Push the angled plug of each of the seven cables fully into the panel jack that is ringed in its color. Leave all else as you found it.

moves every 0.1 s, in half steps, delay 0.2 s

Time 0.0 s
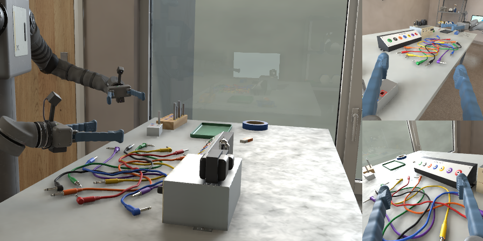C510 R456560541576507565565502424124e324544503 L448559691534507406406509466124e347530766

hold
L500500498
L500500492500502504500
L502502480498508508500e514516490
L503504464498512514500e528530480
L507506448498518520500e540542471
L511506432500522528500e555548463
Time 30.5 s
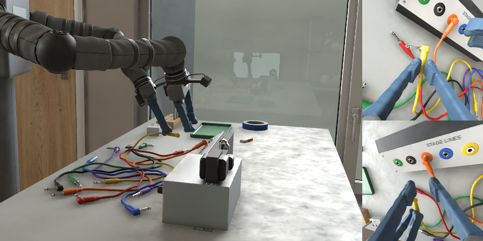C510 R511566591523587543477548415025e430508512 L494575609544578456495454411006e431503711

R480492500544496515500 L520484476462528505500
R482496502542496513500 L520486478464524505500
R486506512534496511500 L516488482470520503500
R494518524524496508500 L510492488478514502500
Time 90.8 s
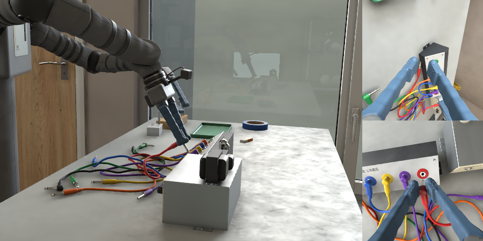C510 R507569548544589490478500403012e424479501 L505562654559566453552425459019e406526741

hold
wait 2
R504504500
R510508500502500498500
R514516498
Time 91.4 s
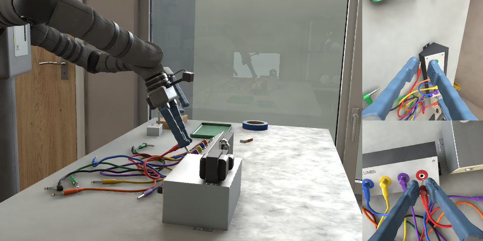C510 R508570547544589489477500403012e424479501 L505562654559566453552425459019e406526741

R516520498
R514522496
R514520496
R510516496
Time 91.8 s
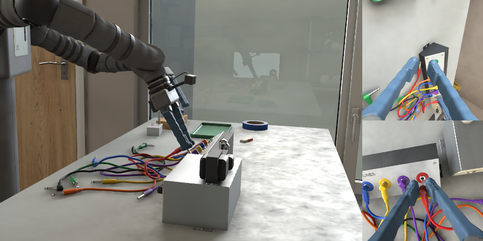C510 R510573547544589490477500403012e425481502 L505562654559566453552425459019e406526741

R508512498
hold
hold
R502504498
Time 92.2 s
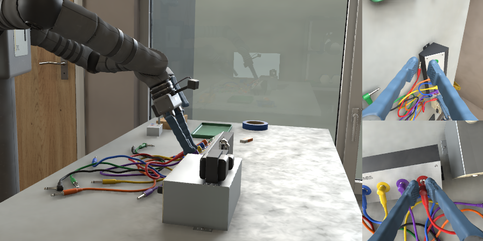C510 R512575547544589490477501403012e426483503 L505562654559566453552425459019e406526741

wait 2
R506512496
R512518496
R518528494
R520530494498500500500
R518528494
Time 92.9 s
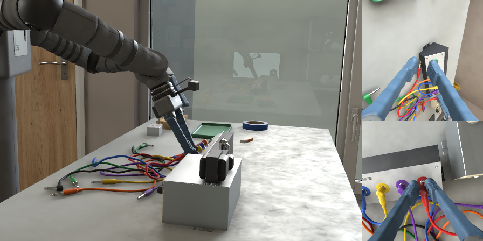C510 R513577547544589491477501403012e426484503 L505562654559566453552425459019e406526740

R516524494
R508512498
R504506498
R500502500
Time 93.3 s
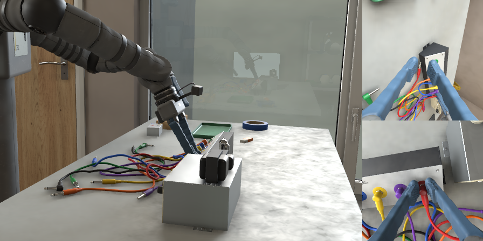C510 R514579546544589490478501402012e428485505 L505562654559566453552425459019e406526741

R498498500
hold
hold
hold
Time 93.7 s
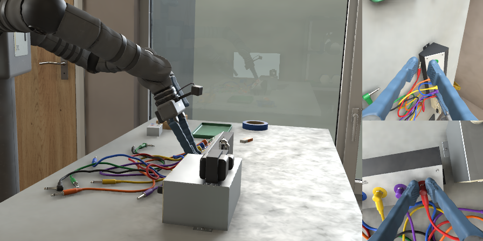C510 R514579546545589490478500403012e427485504 L506562654559566453552425459019e406526741

R498496500500500500513 L500500500
hold
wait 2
R500500500
hold
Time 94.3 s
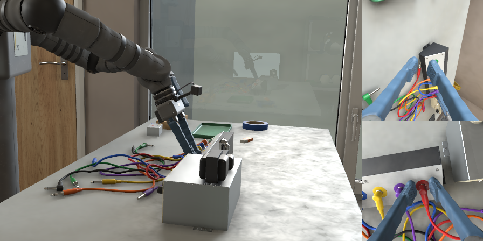C510 R514579546545589490478501403025e427485504 L505562654559566453552425459019e406526741

R498496502
R492488502
R482474506
R468460513500496500500
R458456527500488500500e478472480
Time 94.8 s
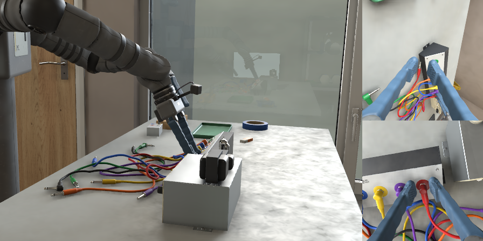C510 R513577546545589490478500402025e426484503 L506562654559566453552425459019e406526741

R453464545500478498500e478476480
R451476563502468498494e482484482
R449488575502460496500e484494486
R449490579502454496500
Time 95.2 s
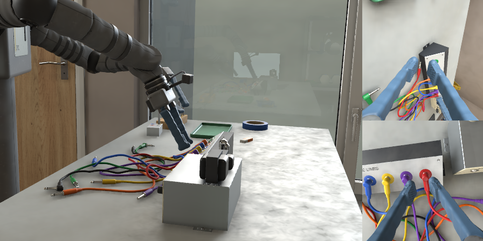C510 R506570552547588494486501401025e422480500 L505562654559566453552425459019e406526741

R449492583502452496500
R449494585502452496500
R449496585504452496500
R449500583504452496500e500500500
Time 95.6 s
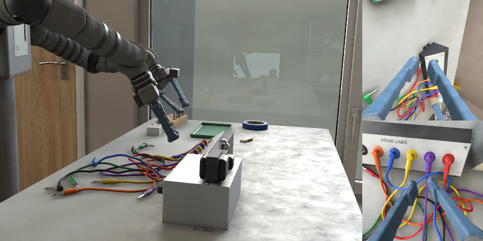C510 R497568566549587508514501401019e421479498 L505562654559566453552425459019e406526741

R449502583504452496500
R447506583502452496500
R447508583502452496500
R447512583502452498500
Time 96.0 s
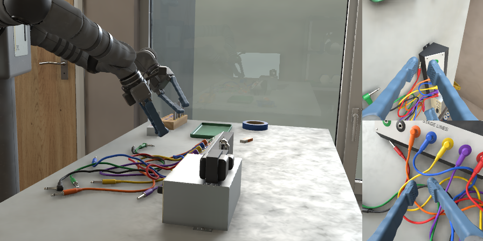C510 R488568580546585523542502409019e421480498 L506562654559566453552425459019e406526741

R447516583504452496500e520504520
R447520583504452496500
R447524583504452496500
R447524583502452496500
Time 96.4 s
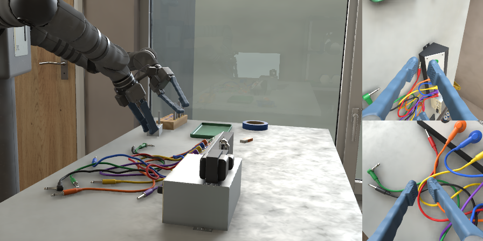C510 R478571595540584537566501425019e424481501 L506562654559566453552425459019e406526741

R447522583502452496500
R449520577502456496500e535500539
R455516567504462498500
R469512549502472498500
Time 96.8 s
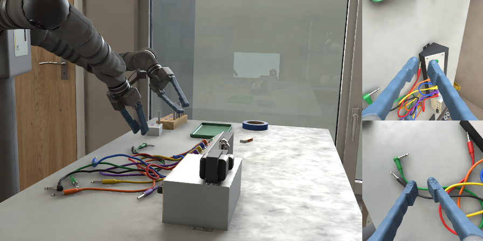C510 R469575609530583548585500447019e430482508 L506562654559566453552425459019e406526741

R482506528502484500500
R492502512
hold
R498500500500498500500
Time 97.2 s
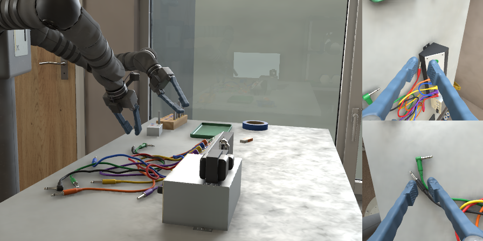C510 R464577617523582553592500461019e433482512 L506562654559566453552425459019e406526741

hold
hold
hold
R504508510500500500503 L500500500500500500506
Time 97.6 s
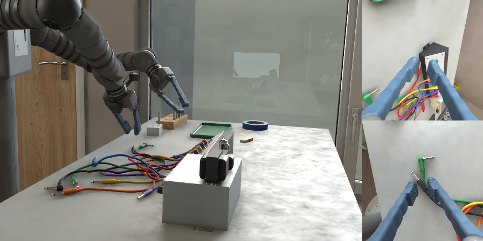C510 R463577617522582553592500462019e433482512 L506562654559566453552425459019e406526741

R510518522
R519534544
R525544558
R525550560e537542563
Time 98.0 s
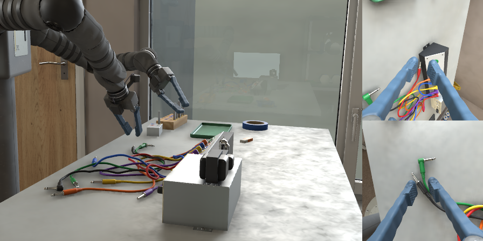C510 R465579621522582553593500462022e436484516 L505562654559566453552425459025e406526741

R523550552e529540556
R517546538e521536542
R510540526e512534528
R506532514e506528516
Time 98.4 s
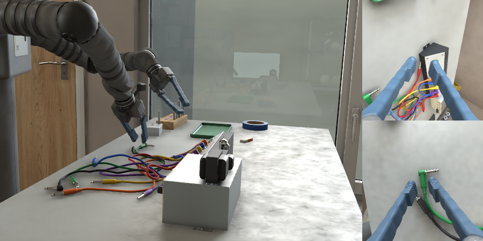C510 R469588630522582553593500462022e441491526 L506562654559566453552425459025e406526741

R502522506e502520508
R500512494e496510496
R494506484e492504484
R492504480e490502480
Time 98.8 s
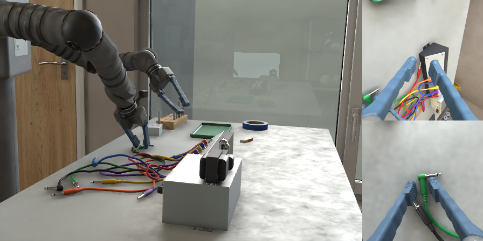C510 R469593632522582553593500462022e442495528 L506562654559566453552425459025e406526741

R492504482e492502484
R494504486498500500478e496498492
hold
hold
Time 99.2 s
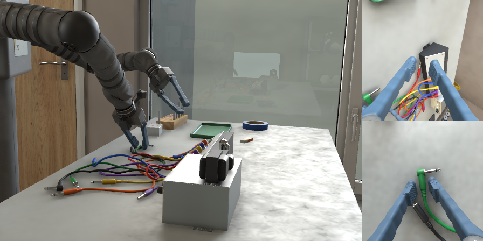C510 R468593630522581554592500462022e441495525 L505562654559566453552425459025e406526741

hold
hold
hold
hold
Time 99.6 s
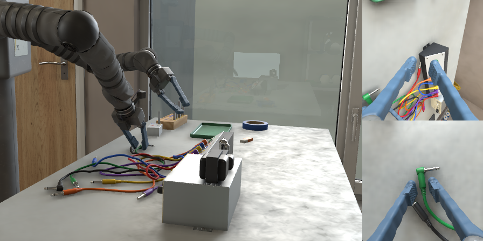C510 R468593629522582553592500462022e441495525 L505562654559566453552425459025e406526741

hold
hold
hold
R500492500 L506506496
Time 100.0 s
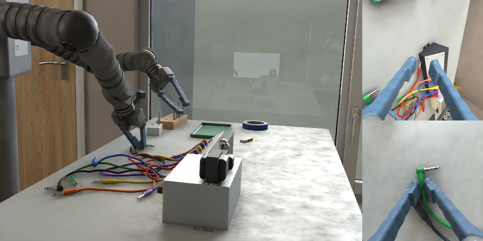C510 R468593629522582553592500462007e441495525 L505562654559566453552425459025e406526741

R500480500 L510512492
R506458502502502504500 L512514490
R512442504504504508500 L510512492
R530440507506508516500
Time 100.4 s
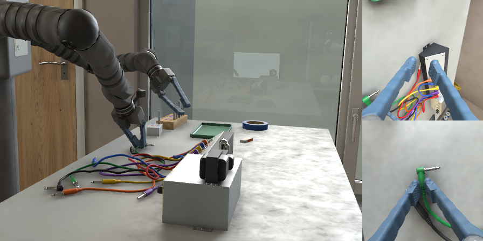C510 R468590629522582553592500461006e441493524 L507564653559566453552425459025e406526739

R546448511510512524500 L504504498
R564456517515518530500e508478516
R574460521519520534500e504516510
R574466521521522538500
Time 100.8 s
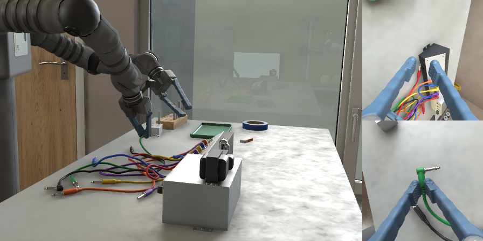C510 R475581630516581556589513456006e442484526 L508565652559566453552425459025e407527738

R574470521521522538500
R574474521521522538500
R576478521521522538500
R576484521521522538500
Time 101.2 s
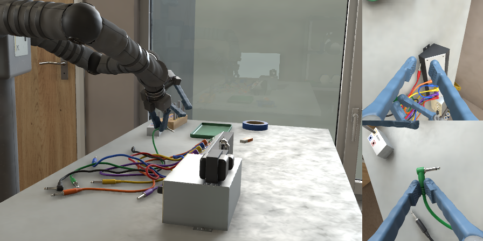C510 R489575634505577563576538447006e443492529 L508565652559566453552425459025e407527738

R576488521521522536500 L502502498
R570490519519520534500 L510512492
R562492517517518530500 L518520486
R544494511510514520500 L522526482
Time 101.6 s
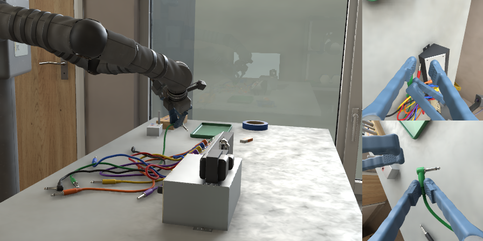C510 R502573638496570572558560445006e445501538 L508565652559566453552425459025e407527737

R526496508506510512500 L520524482
R512498504 L514516488
hold
hold
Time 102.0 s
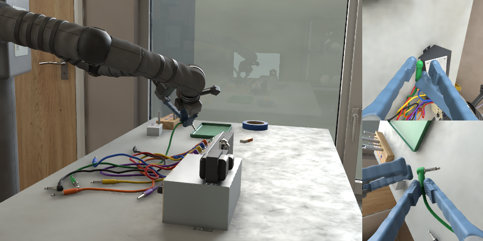C510 R508572639494565575548568444006e446504545 L512569649559566453552425459025e410529733

L500502500
hold
hold
hold
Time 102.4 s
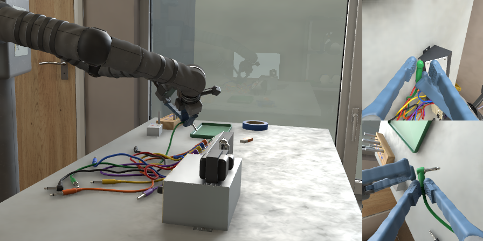C510 R508572640494565575547568444006e446504545 L512570649559566453552425459025e410529733

L502504498500498502500
L506508494
L510518488498496504500
L514522486498496506500
L512522486498496506500
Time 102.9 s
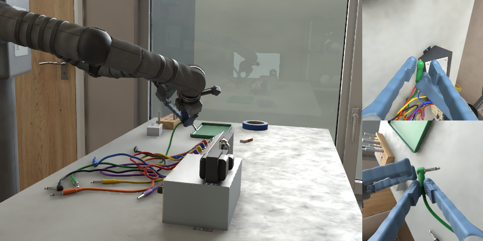C510 R508572640494565575547568444006e446504545 L513570648559566454553425460025e410530731

L510514492498498504500
hold
L502504500
hold
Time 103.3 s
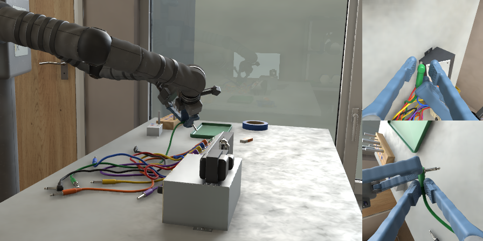C510 R508572640494565575548568444006e446504545 L515574646557568454556426462025e412531728

L500500500500500500475
hold
hold
hold
hold
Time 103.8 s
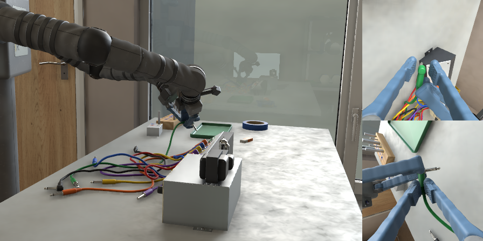C510 R508572640494565575548568444006e446504545 L515574646557568454556426462025e412531728

hold
R500500500500500500513
hold
hold
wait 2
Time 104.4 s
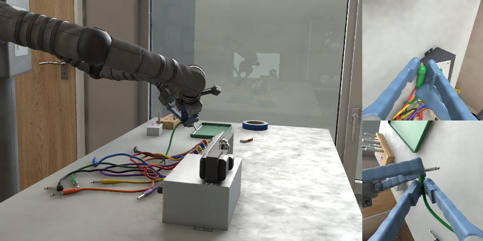C510 R508572640494565575548568444006e446504544 L515574646557568454556427462012e412531728

hold
hold
R500494492
R500484480
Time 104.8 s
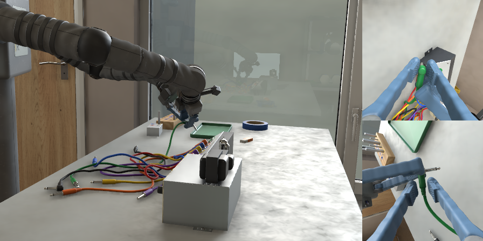C510 R508572640494565575548568444019e446504545 L515574646557568454556426462012e412531728

R495472456500498498500 L500500500
R487466436500494496500 L500498496504502498500
R471472414500486492500 L502496488510506496500
R450484401498480486500 L504492480518512492500
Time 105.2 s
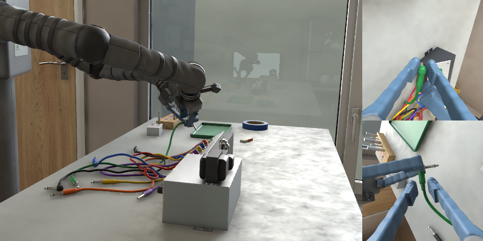C510 R507568633495566575549568445019e445502538 L515574646557568454556426462012e412531728

R436492391498476482500 L505490470526520490500
R428496387498472480500 L507486464532524485500
R424498387498470480500 L507484460536526485500
R424500387498470480500 L509484460538526485500
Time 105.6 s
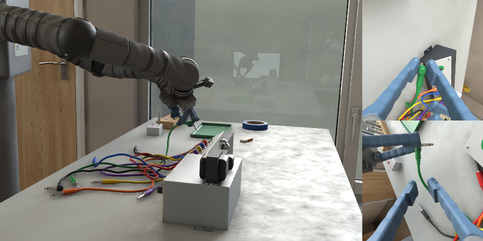C510 R498566615492567574562561451019e438499520 L516572641557570457547430446012e416527725

R424500385498470480500e435480413 L509484460538526483500
R424500385498470480500e431478417 L509484460536526483500
R424502385498470480500 L509486460536526483500
R422504385498470480500 L509486460536526485500
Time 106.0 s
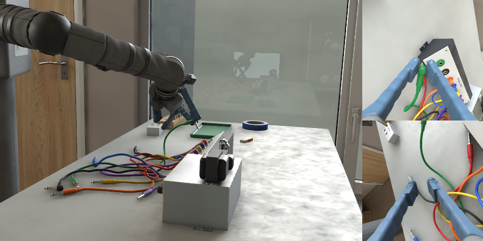C510 R485565595488569571577551463019e426495504 L517570634557574465530441425012e423520718

R424508385498470480500 L509490460536526485500
R424510385498470480500 L507492460536526483500
R424512385498470480500 L509494460536526483500
R424514385498470480500 L509494460536526483500
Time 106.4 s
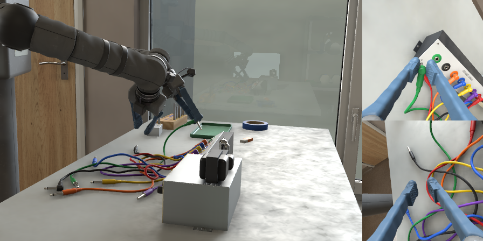C510 R472566574486572568589540477019e412493491 L519568627559576471512457410012e428513711

R424518385498470480500 L509496460538526485500
R426520385498470480500 L509496460538526483500
R426522385498470480500 L509498460536526483500
R426524385496472480500 L509500460534526485500e515464446
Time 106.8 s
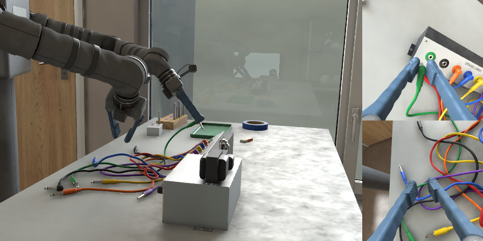C510 R459569554484574565596527493019e397492482 L521567620562575479493478403012e432507701

R424526385496472480500 L513504466528520488500e513466448
R424526387498472480500 L514510474522516490500e509474454
R424526385498470480500 L514512484
R428524387498472480500 L510512492
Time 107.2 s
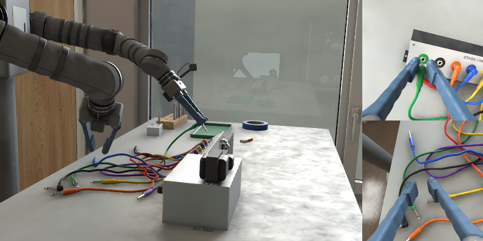C510 R446573534483577561599515509019e382490477 L523568614565574484479497402012e434502692

R432522395496472482500 L506508496
R438518407498476484500 L502506500500500500500
R455512433498482488500
R471506458498490492500
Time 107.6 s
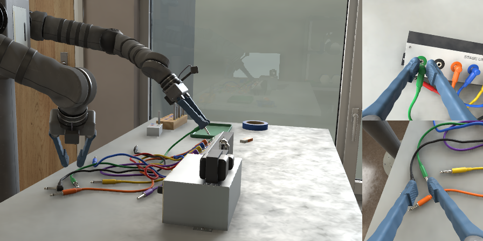C510 R434577515483580557597503525019e370488474 L524569613566573484477500403012e434502690

R488504480
hold
R500502498500498500500
R500500500
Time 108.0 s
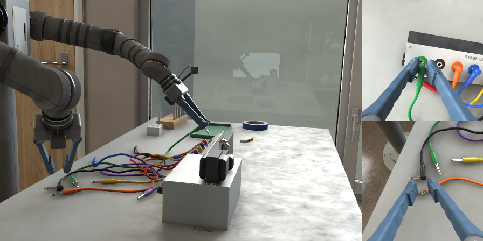C510 R431578509484581556596499529019e367487474 L524570613566574484477500403012e434503690

hold
hold
L504504498
L506510498500500498500
L510516498
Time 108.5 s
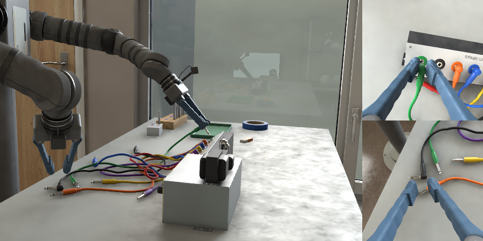C510 R431578509483581556596499530019e367487474 L525570613566574484477500403012e434503689

L512520496
L514522496
L514522496
L510516498
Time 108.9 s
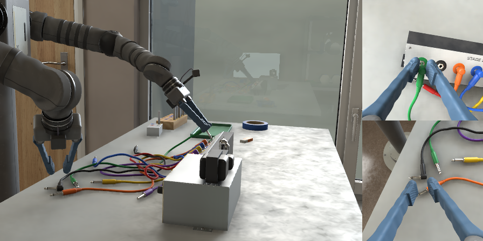C510 R431578509483581556596500530019e367487474 L527573613566573484477500403012e434505687

L506508498
hold
hold
L504506500
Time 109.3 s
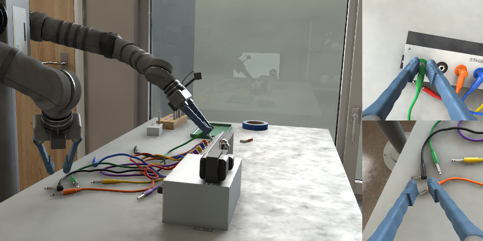C510 R430578509483581556596499530019e367487474 L528574612566573484477500403012e434506686

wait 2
L508512498
L514520496
L518530496
L526540494
L528544494
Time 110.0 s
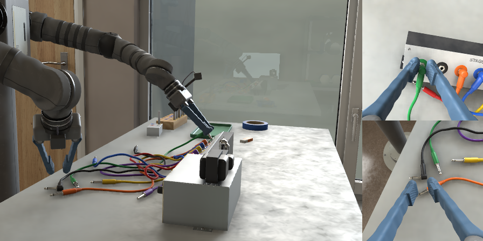C510 R430578509483581556596499530019e367487474 L528574612567573484477500403012e433506685

hold
hold
L504508498
L502502500
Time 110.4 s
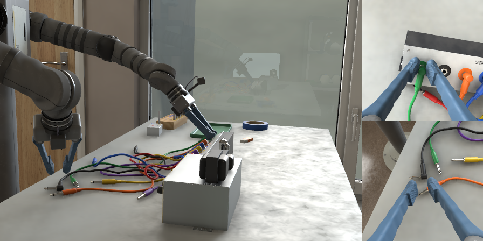C510 R430578509483581556596499530019e367487474 L530578612566573484477500403013e433509681

L498498500
hold
hold
hold
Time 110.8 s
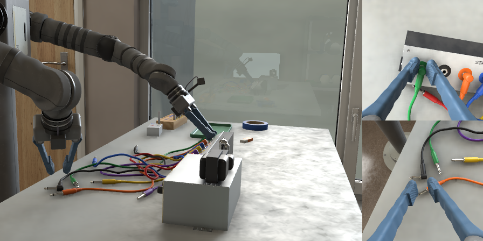C510 R431578509483581556596500530019e367487474 L530578612566573484477500403013e433509682

R498506512 L498498500500500500512
R494512526500502500500
R487526550500504500500
R481534570
R479540578500504500500
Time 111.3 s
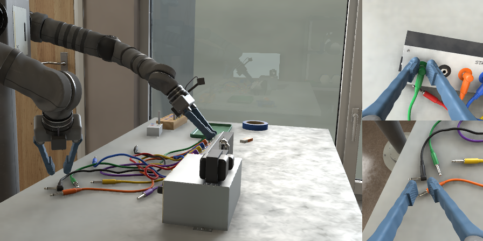C510 R430579512483581556596500529019e367487474 L530578612567573484477500403013e433509682

R481540574500504500500
R485538558500504500500
R489536544
R493534530
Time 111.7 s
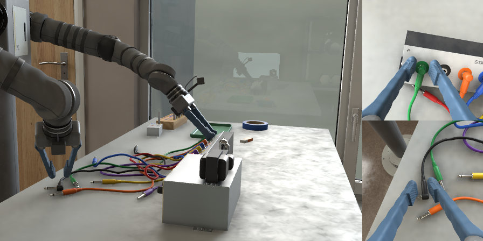C510 R426586525484581556596500527019e369488474 L530578612567573484477500403025e433509682

R494530522
R496520514
R498510508
hold
